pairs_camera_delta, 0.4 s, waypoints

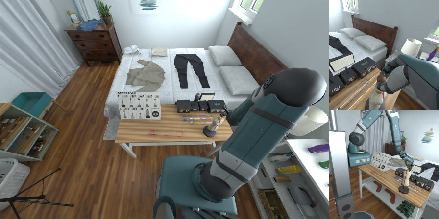R 445 35 827, -20 12 97, 94 -25 22, 22, tips 15 28 124, 21 65 126, 4 65 125. Base. Head 7 55. Camera 1019, 0 -58 -81

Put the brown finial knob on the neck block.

position x=+1 y=+11 z=+16 rotation rx=-1.5 ry=-1.1 rz=+2.1 grip=-15 thumb thumb_x=+1 thumb_y=+6 thumb_z=-1 index index_x=-1 index_y=-4 index_z=-2 middle middle_x=+0 middle_y=-1 middle_z=-1 | base forward=+0 left=+0 turn_left=+0.0
